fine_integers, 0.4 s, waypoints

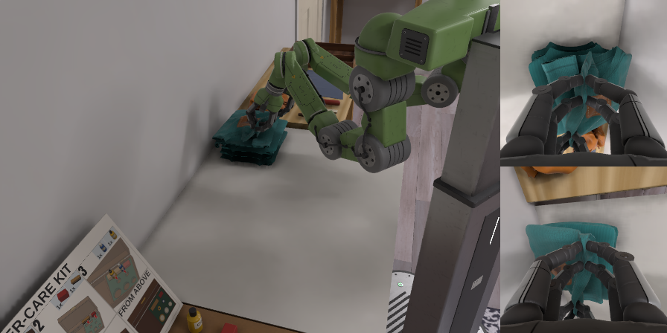R 645 94 110, 28 31 -91, -76 -51 -41, 1, tips 18 -7 146, 18 10 147, -18 8 147, -18 -7 148. L 577 225 128, 33 24 -91, 75 52 41, 0, tips 19 9 144, 18 -7 143, -18 -7 143, -18 9 144. Base. Camera -579 984 916, 70 -43 -57, -56 -83 -5
64510,9396,11015,-24154,12563,-1528,86,1807,-713,14633,1842,973,14658,-1842,791,14681,-1842,-704,14779,57661,22471,12817,13351,25741,5580,0,1879,879,14422,1842,-678,14335,-1842,-685,14341,-1842,893,14383,0,0,0

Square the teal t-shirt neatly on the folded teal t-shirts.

64135,9007,10755,-24234,12269,-1711,0,1831,2665,12295,1842,-3590,10941,-1842,-3874,10816,-1842,3958,10744,56642,21827,12065,13016,25672,5571,0,1858,-1935,12578,1842,3133,11491,-1842,3132,11429,-1842,-3017,11532,5,-4,-4
